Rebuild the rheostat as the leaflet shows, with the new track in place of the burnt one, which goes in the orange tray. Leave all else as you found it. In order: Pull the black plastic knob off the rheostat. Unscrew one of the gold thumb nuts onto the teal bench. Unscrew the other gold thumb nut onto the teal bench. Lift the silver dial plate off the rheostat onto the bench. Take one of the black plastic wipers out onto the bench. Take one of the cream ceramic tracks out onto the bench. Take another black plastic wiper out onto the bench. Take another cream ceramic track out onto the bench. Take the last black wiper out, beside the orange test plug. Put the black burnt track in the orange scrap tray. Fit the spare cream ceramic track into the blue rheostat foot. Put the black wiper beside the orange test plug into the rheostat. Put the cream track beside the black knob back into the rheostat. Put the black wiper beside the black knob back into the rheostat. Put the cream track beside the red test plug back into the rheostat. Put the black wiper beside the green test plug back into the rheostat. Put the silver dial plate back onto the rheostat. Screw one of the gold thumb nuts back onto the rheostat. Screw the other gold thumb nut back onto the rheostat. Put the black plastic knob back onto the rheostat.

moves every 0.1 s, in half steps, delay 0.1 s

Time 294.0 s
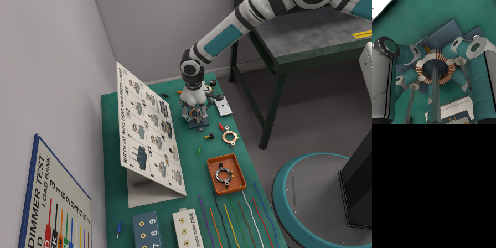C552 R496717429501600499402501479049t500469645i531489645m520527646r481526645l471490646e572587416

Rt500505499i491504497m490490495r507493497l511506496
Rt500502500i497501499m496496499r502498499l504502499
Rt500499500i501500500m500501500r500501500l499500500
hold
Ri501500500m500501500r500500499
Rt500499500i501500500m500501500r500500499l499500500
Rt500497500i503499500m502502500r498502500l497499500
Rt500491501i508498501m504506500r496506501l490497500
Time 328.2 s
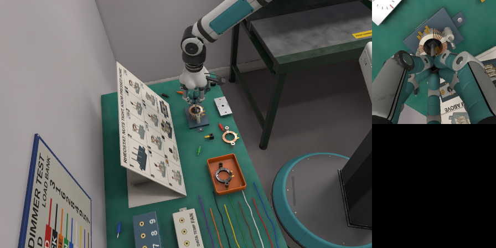C552 R496695429497600500402497482014t500486647i513496646m509512647r491512646l487495646e579572415

R503512500
R503526500
R501536502
R504540502
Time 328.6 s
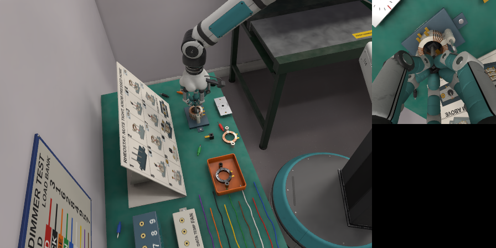C552 R496699429497600500402497482014t500486647i513496646m509512647r491512646l487495646e578573415

R503538500
R503534500
R503526500
R503518500i488502493m494489493l511502494
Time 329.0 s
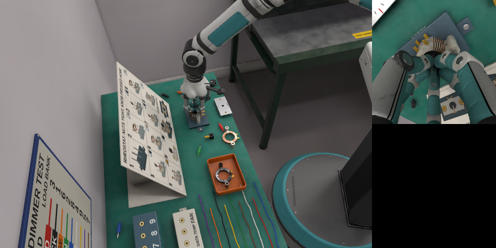C552 R496707429497600500402497482014t500486647i513496646m509513647r491512646l487496646e575578415

R503508500
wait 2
Rt500505498i494501497m497495497r504495497l506501497
Rt500499500i500500501m500499500r500499500l501500500
Ri501500500m500501500r500501500l499500500
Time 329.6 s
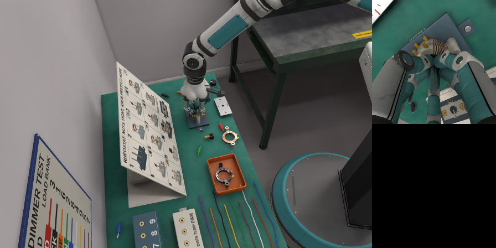C552 R496709429497600500402497482014t500486647i513495646m509512646r491512647l486495646e575580415

Rm500501500r499500500
Rt500499499i501500499m500501499r499501499l499499499
Rm501501499
Rt500494500i506498500m503504500r497504500l496498500
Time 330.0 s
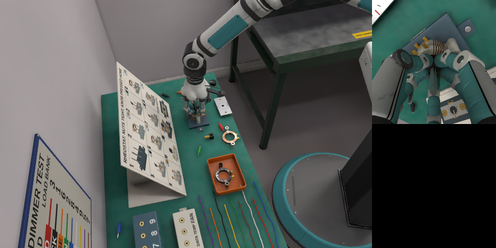C552 R496709429497600500402497482018t500484646i515495646m510514647r489514647l484495646e575580415

Rt500492500i509497500m505506500r496506500l493497500
Ri510497500m504505500r497505500
Rt500494501i508498500m502502500r498502500l497499500
R501488502r500500501
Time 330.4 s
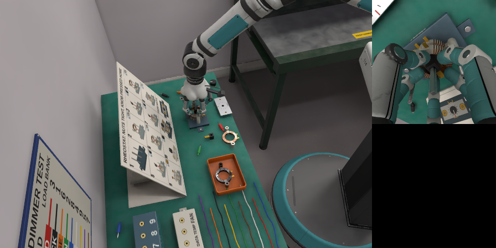C552 R496709429497600500402497482031t500477646i521492645m514519646r486519646l478493646e575580415

R501466502r501499500
R506440498t500504499i495502499m497496498r504495498l505502498
R512420493t500508497i489504496m494492496r506492495l509503496
R532428476t500509496i487504495m493491495r507491494l511504495
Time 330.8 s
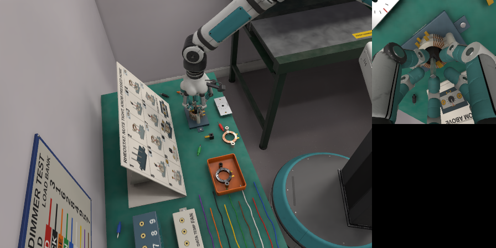C552 R497698428496600500402497482023t500479645i521493645m511516645r489515645l482494645e579572414

R559456452t500498501i501500502m502503502r497503502l496499502
R576482435500498497500
R581494432r495507504
R579506433497498497500
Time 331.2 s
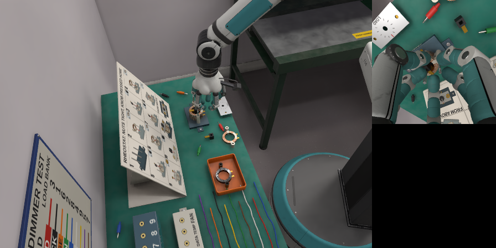C552 R509692417497600501402497481026t500478646i520493646m512517646r488516646l480494646e585562410

R579520436497498497500
R567538446
R548556461500498497500
R531562478
